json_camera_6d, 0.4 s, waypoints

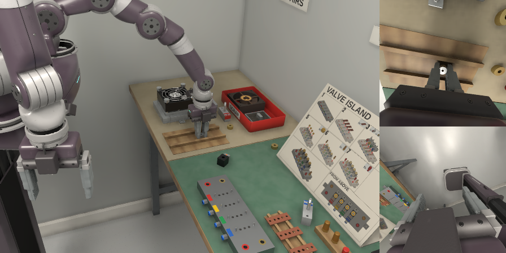R -248 123 715, -2 84 55, -100 2 -7, 94. L 43 27 1392, -2 84 55, 94 -18 31, 18. Base. Camera 799, 2 -84 -55
{"right": {"position": [-0.248, 0.123, 0.715], "rotation": [0.069, 0.546, -0.835, -0.997, 0.023, -0.067], "gripper": 0.094}, "left": {"position": [0.043, 0.027, 1.392], "rotation": [-0.354, -0.519, 0.778, 0.935, -0.177, 0.307], "gripper": 0.018}, "base": [0.000, 0.000, 0.000]}

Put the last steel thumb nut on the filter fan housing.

{"right": {"position": [-0.248, 0.123, 0.715], "rotation": [0.069, 0.545, -0.836, -0.997, 0.022, -0.067], "gripper": 0.094}, "left": {"position": [0.043, 0.008, 1.380], "rotation": [-0.501, -0.484, 0.718, 0.865, -0.258, 0.430], "gripper": 0.000}, "base": [0.000, 0.000, 0.000]}
